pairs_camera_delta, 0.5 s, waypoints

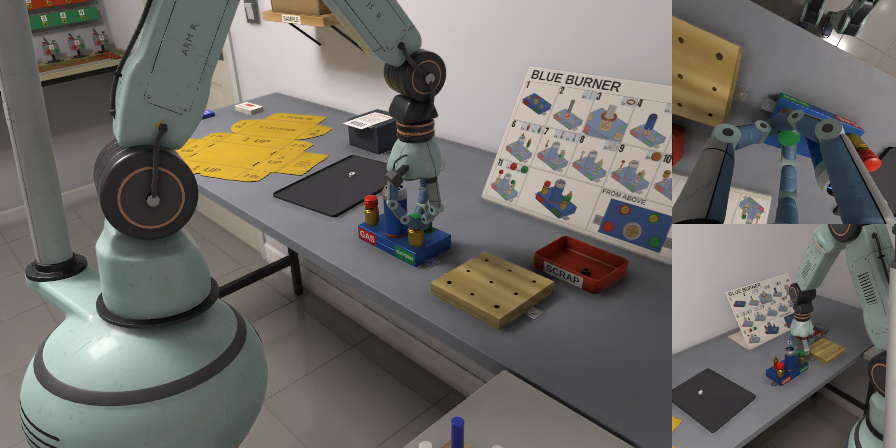R 140 -7 987, 8 88 46, -52 -36 78, 16, tips 0 -14 144, 12 -11 139, -11 15 145. Base. Camera 1404, -9 -88 -46

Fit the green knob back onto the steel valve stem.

position x=-4 y=+2 z=+2 rotation rx=-0.2 ry=+0.0 rz=+0.3 grip=+4 thumb thumb_x=+0 thumb_y=-3 thumb_z=+0 index index_x=+3 index_y=+2 index_z=+1 middle middle_x=-3 middle_y=+2 middle_z=+0 | base forward=+0 left=+0 turn_left=+0.0
